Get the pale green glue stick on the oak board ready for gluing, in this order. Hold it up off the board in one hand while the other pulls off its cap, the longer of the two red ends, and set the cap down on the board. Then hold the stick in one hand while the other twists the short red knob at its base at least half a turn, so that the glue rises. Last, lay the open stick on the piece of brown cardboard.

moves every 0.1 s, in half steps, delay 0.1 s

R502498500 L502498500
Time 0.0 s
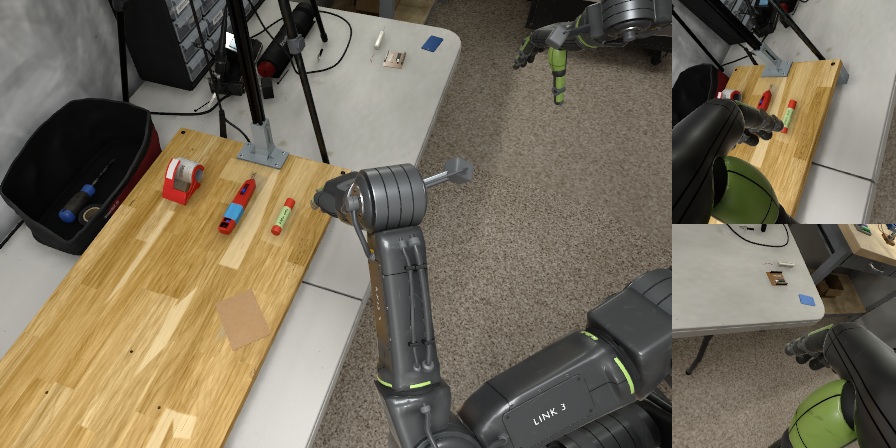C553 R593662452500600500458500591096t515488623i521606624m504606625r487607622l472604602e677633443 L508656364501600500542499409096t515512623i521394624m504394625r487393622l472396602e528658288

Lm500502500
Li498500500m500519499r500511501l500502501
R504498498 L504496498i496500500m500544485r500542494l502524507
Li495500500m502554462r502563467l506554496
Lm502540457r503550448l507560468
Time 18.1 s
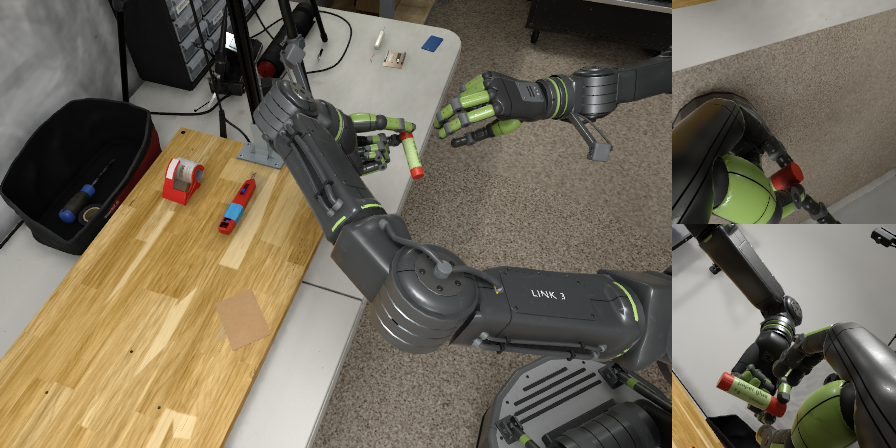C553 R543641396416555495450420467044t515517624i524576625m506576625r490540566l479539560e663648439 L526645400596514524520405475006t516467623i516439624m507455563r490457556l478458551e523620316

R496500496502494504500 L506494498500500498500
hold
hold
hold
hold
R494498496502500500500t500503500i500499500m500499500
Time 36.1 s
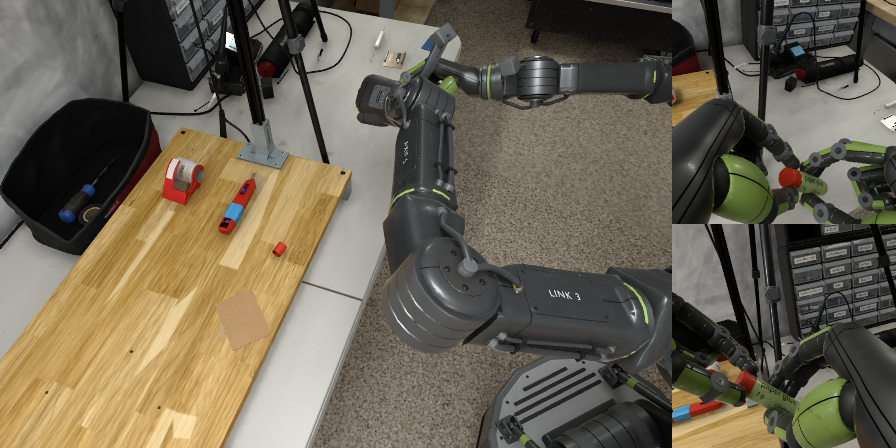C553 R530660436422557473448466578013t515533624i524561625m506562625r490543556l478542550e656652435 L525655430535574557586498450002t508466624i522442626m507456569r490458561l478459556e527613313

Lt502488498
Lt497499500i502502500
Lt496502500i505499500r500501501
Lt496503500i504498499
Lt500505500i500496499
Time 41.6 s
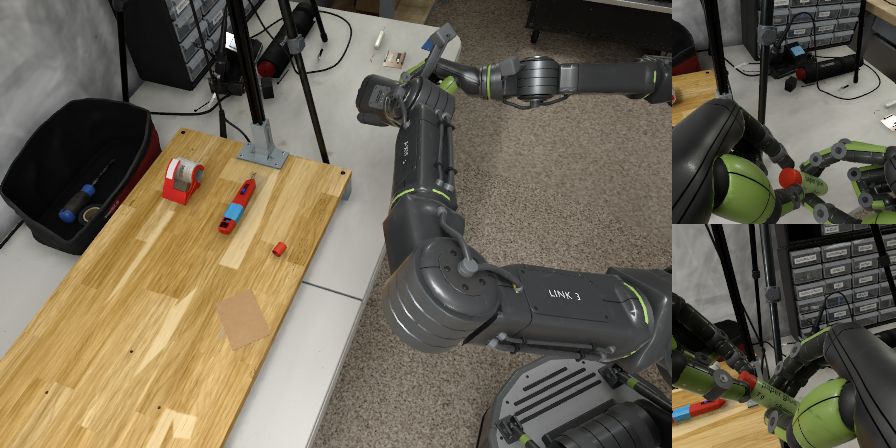C553 R530660436422557473448466578013t515533623i523561625m506562625r490543556l478542550e656652434 L525655430535574557586498450005t515467624i516439626m507456569r490459562l478459556e527613313

Lt498490497
hold
Lt499490498i502511497
hold
Lt499501500i502501499
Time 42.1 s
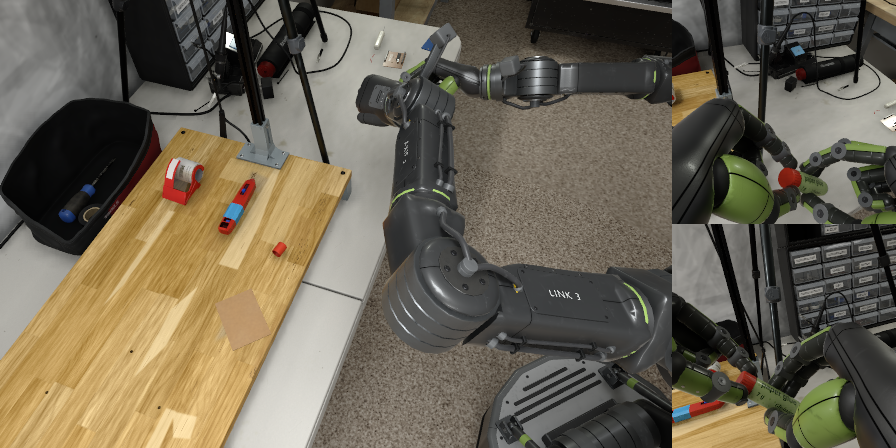C553 R530660436422557473448466578013t515533623i523561625m506562625r490543556l478542550e656652434 L525655430535574557586498450003t510466624i520440626m507456569r490459562l478459556e527613313

Lt498504500i502498499
Lt498505500i502497499
Lt500504500i500497500
Lt503503500i496497500
Lt507502500i494498500
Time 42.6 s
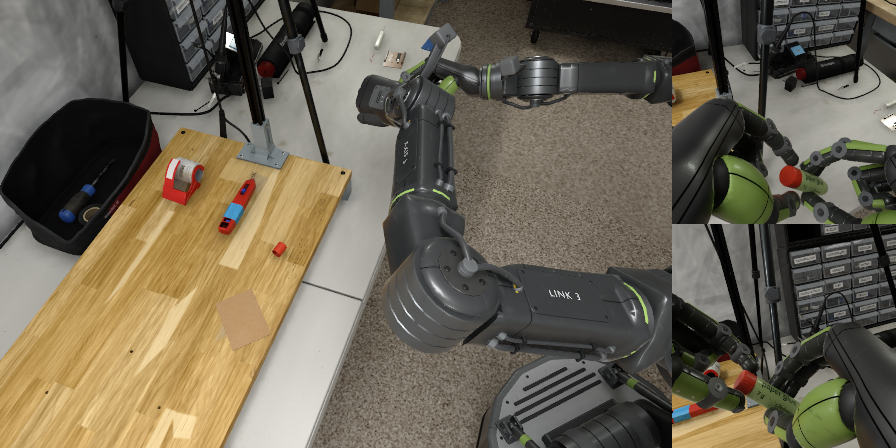C553 R530660436422557473448466578013t515533623i523561625m506561625r490543556l478542550e656652434 L525655430535574557586498450010t509472624i522437626m507456569r490459562l478459556e527613313

Lt507501500i494499500
Lt505498500i497502500
Lt502493499i500507499
Lt500488498i501512498
Lt500488498i502513498
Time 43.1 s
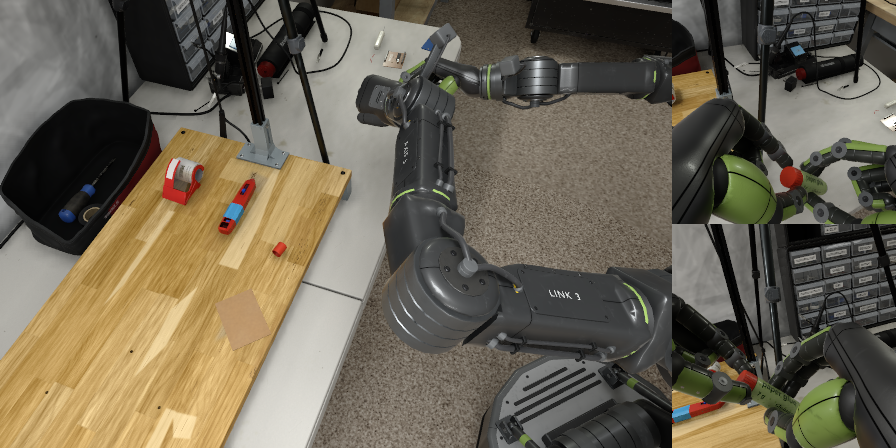C553 R530660436422557473448466578013t515533623i523561625m506562625r490543556l478542550e656652434 L525655430535574557586498450006t517468624i516439626m507456569r490459562l478459556e527613313

Lt498491498
hold
Li501511496
Lt499491497
Li502511496
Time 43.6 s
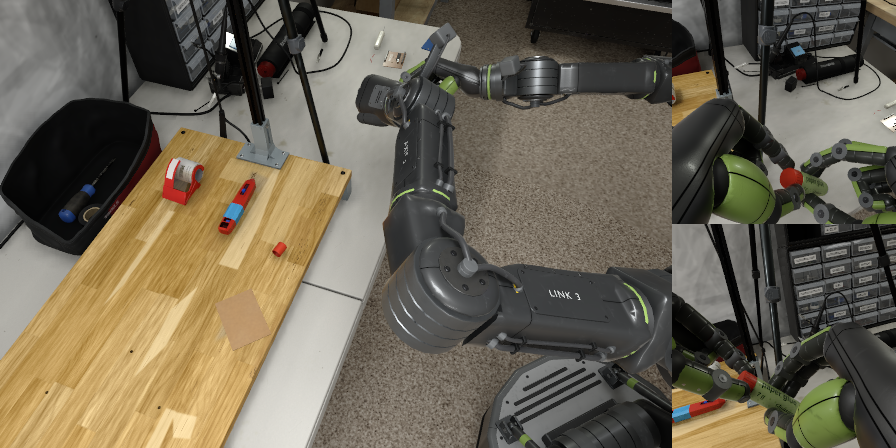C553 R530660436422557473448466578013t515533623i523561625m506562625r490543556l478542550e656652435 L525655430535574557586498450005t515468624i516440626m507456569r490459562l478459556e527613313

hold
Lt499491498
hold
hold
Lt502494498i501507498
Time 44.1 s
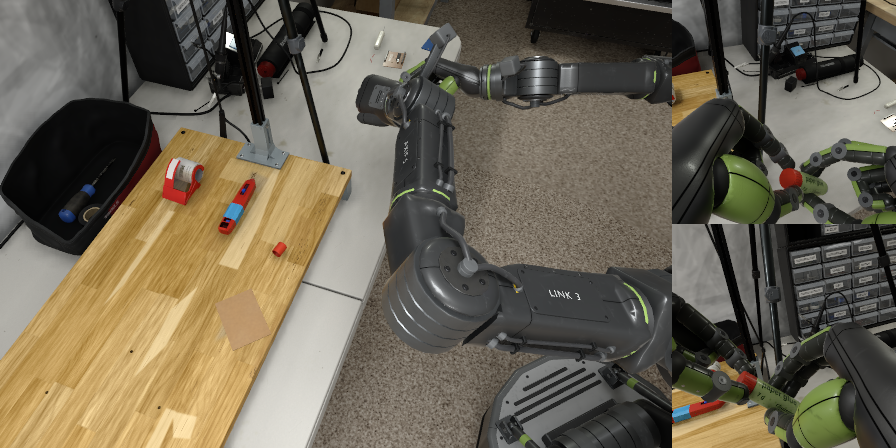C553 R530660436422557473448466578013t514533623i523561625m506562625r490543556l478542550e656652434 L525655430535574557586498450005t513468624i517440626m507456569r490459562l478459556e527613313

Lt501501499i500500499
Lt501505500i501496500
Li500496500
hold
Lt501502500i499499500
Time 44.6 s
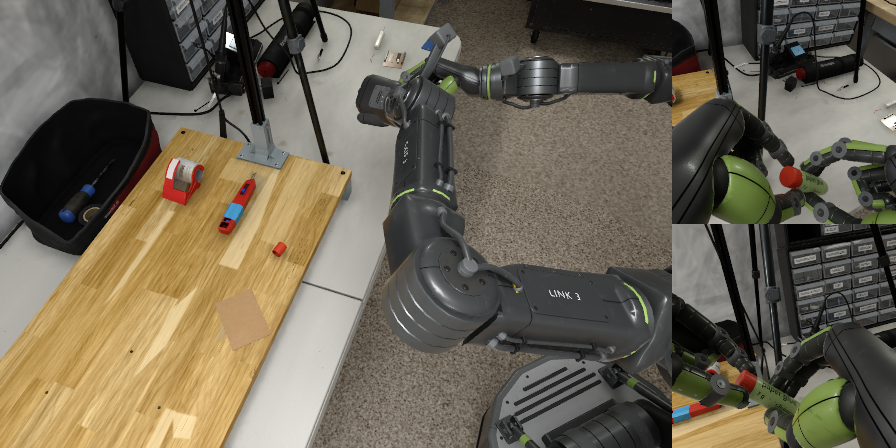C553 R530660436422557473448466578013t515533623i523561625m506561625r490543556l478542550e656652435 L525655430535574557586498449011t514472624i517436626m507456569r490459562l478459556e527613313

Li499500500
Lt500499500i501500500
Lt500499500i500499500m500500502r500500502l500501501
Lt501499500i499499499m499501505l500500502
Lr500500502l500500502
R502498498496500500500 L502498500502500498500t501510500i499489500m500500502r500500502
R502500498492502500500 L502498500504502494500m500500501l500501501
R504502498484502503500e498496500 L500500498507502490500r500501501
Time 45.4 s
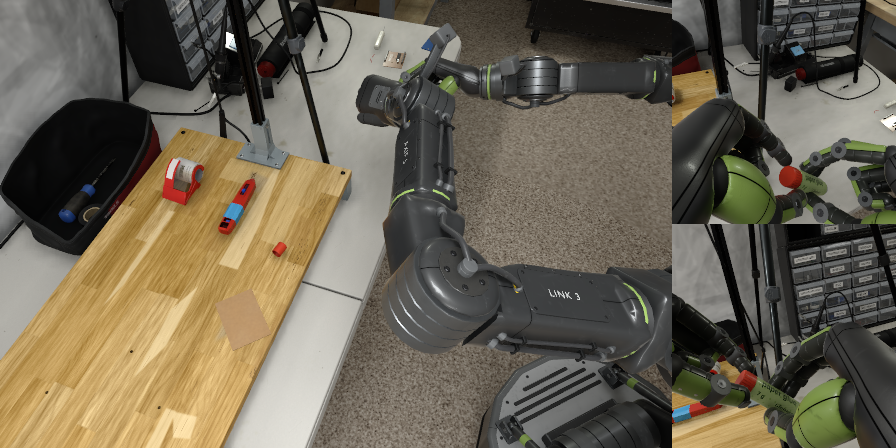C553 R529660436422557473448467579013t515533623i523561625m506561625r490543556l478542550e656652434 L525655430535574557586498449015t515474624i516432625m506457574r490459564l478459558e526613313

R504502496474504505500e502492502 L498502498511502483500r500501501
R504502496468506506500e498498500 L500502500513502479500l501501501
R502504494466506506500e496502498 L500502500513502479500
R502504494466506506500e502498500 L500500500513502477500
R504506494468506506500e500500500 L500504498513500477500
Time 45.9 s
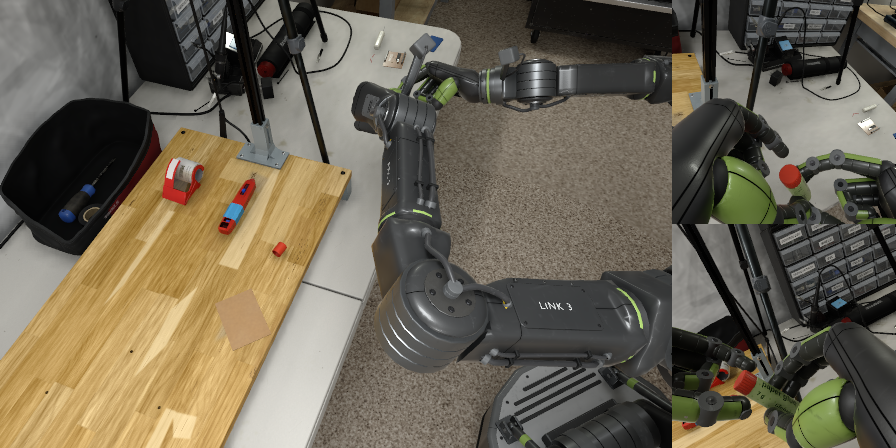C553 R529661435419546464452484587013t515533623i523561625m506561625r490543556l478542550e656652435 L525655430547562563584489447027t515482624i515424626m506457574r490460566l479461559e524619311

R504506494468506506500e502500500 L500504498513498477500
R504504494466506506500 L502504500511496477500
R504508494466506506500e500514498 L502508500511496477500
R502506494466508506500e496510496 L504504500511494479500
R502504494468508506500e500504498 L502506498511492479500
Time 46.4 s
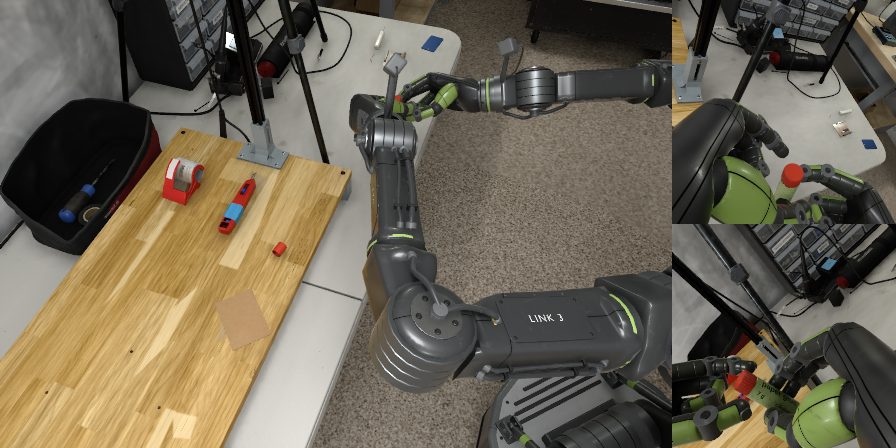C553 R529663433415529457458510590013t515533623i523561625m506561625r490543556l478542550e657654435 L525656431557543570582477447027t515482624i515424626m506457574r490460566l479461559e523626308

R504504492468506506500e498506498 L504506498511492479500
R504506492466506506500e500510498 L504508498511492477500
R502504492466506508500e498514496 L504506498511490479500
R502506492472504505500e498514496 L504508498509490483500
R502502494480504503500e496506496 L504502498507492488500
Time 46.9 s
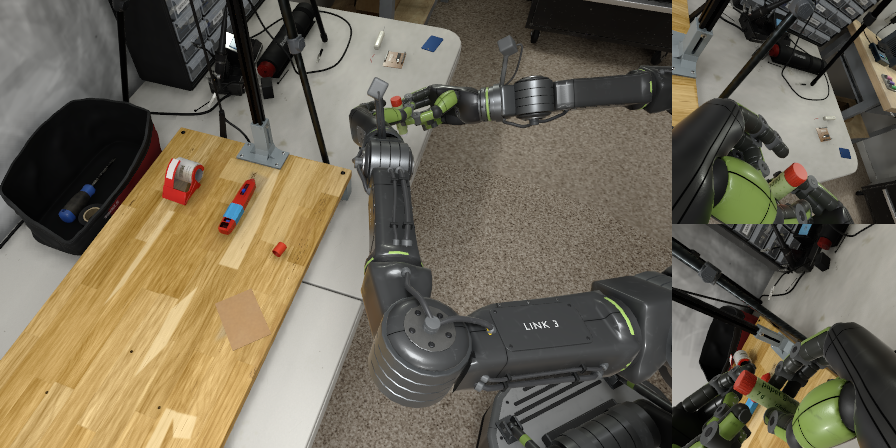C553 R529664432411510457462535586013t515533623i523561625m506561625r490543556l478542550e657657435 L525658431558525578580466451027t515482624i515424626m506457574r490460566l479461559e522630306

R504500496488502503500 L506502498504494492500
hold
hold
hold
L504500500t500498500i500503500
L504502500t500492499i500508499m500500498r500500498l500500499
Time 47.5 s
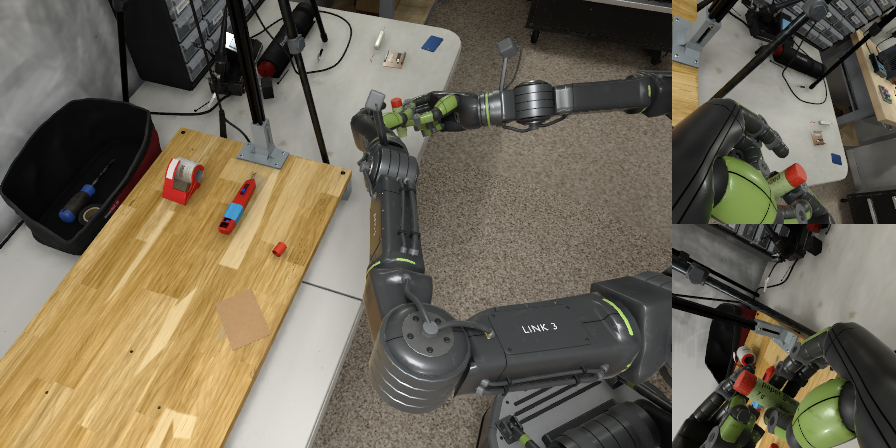C553 R529665431410504457463542582013t515533623i523561625m506561625r490543556l478542550e657658434 L525659431556518581580462453027t515482624i515424626m506457574r490460566l479461559e522631305

L506504502t500495500i500505500m500499500r499500500l500500501
L506506502t500492500i500505500
L506504502498500500500t500498501i500504501m500500501r500500501l500500501
L506502502t500498500i500505500
Rt503518494i499490497m500491496 Li500502499
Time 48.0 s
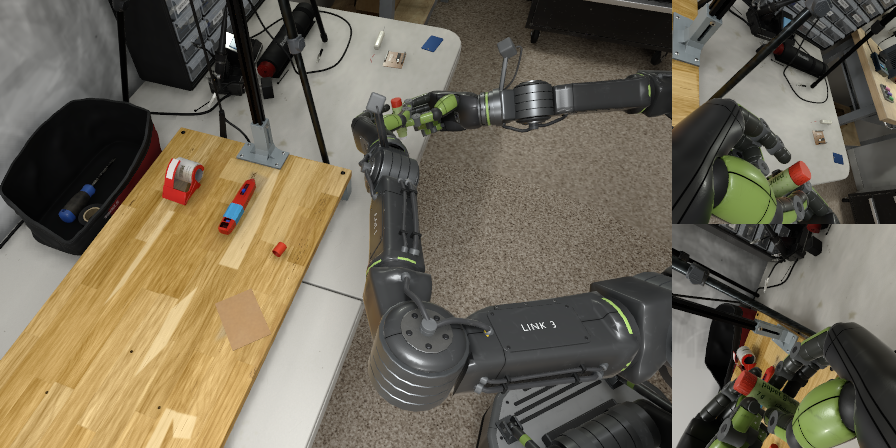C553 R529665431410504457463542583013t515533623i523561625m506561625r490543556l478542550e657658434 L526660431556519581580462454015t515474624i516432626m506456574r490460566l478461560e522631306

Lt500494499i500507498m500500499r500500499l501500499
Lt499497500i499501500m500499500r500499500
Lt500497501i500502501
Lt500498501i500502501m500500501
Lt500496500i500505500
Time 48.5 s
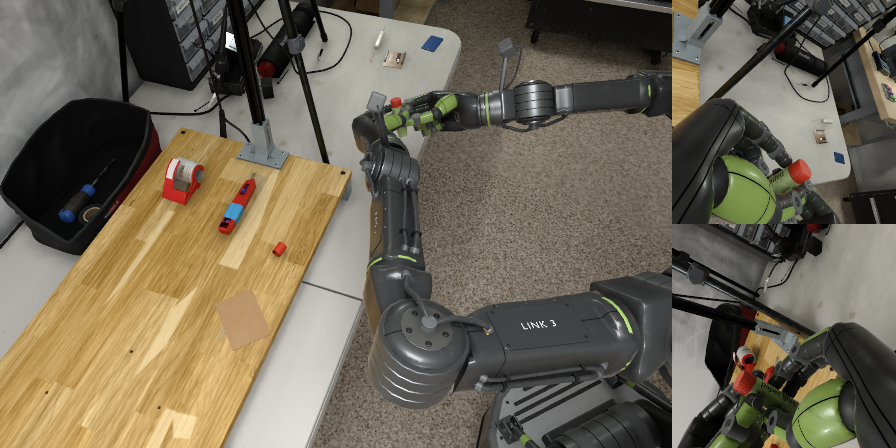C553 R529665431410504457463542583013t515533624i524561625m506561625r490543556l478542550e657658434 L526661431556519581580461454010t515470624i515436625m506456574r490459566l479461559e522631306

Lt500495500i500506500
Lt500496499i500504499
Lt501489497i502511496m500500498r500500498l500500499
Lt502482494i503518493m500500497r500500497l500500497
Lt502479492i504520492m500500497r500500497
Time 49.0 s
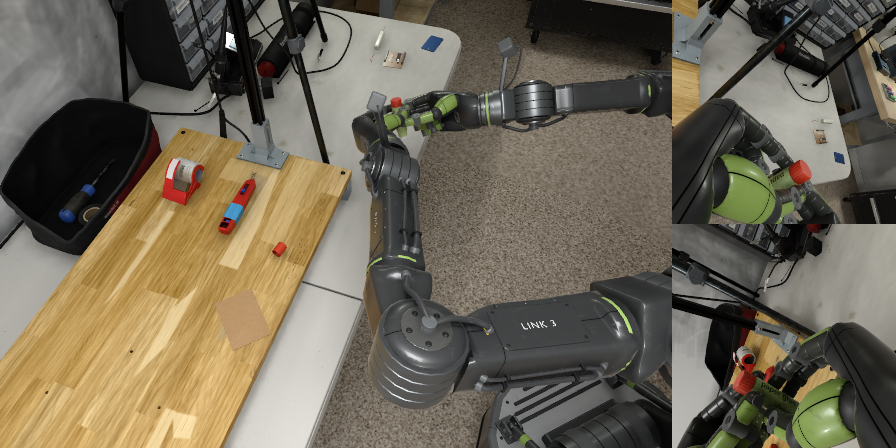C553 R529665431410504457463542583013t515533624i524561625m506561625r490543556l478542550e657658434 L526661431556519581580461454006t515468625i515439626m506456574r490459566l479461559e522631306

Li504520492m500500497r500500497l501500497
Lm500500497r500500497
Lm500500497r500500497l501499498
Lm500500497r500500497l500500498
hold
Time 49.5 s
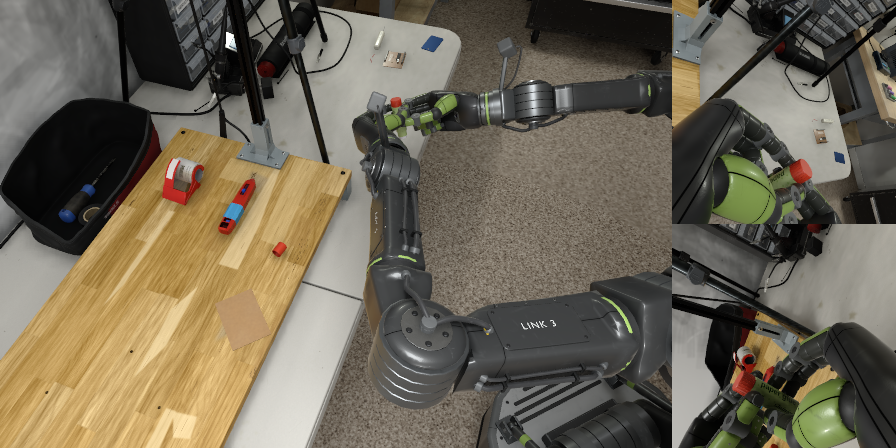C553 R529665431410504457463542583013t515533624i524561625m506561625r490543556l478542550e657658434 L526661431556519581580461454004t516467624i518440626m506456569r490460560l479460554e522631306

Rt501510497i499495498m500495498 Lm500500497r500499497l500500498
Rt499500500i500499500m500499500
Rt500498500i500502500m500502500 Lm500500497l500499499
Rt500496500i500504500m500504500 Lt502480493r499499499l500499499
Rt500494500i500506500m500506500r500499502l500499501
